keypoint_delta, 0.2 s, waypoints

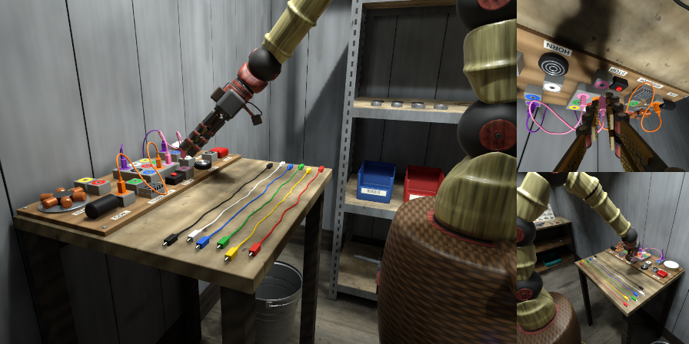R -174 212 860, -69 72 -10, 13 -1 -99, 11. Base. Camera 310, 0 31 95, 100 0 0

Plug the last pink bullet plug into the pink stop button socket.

R502514500498498491495498512 B500500500
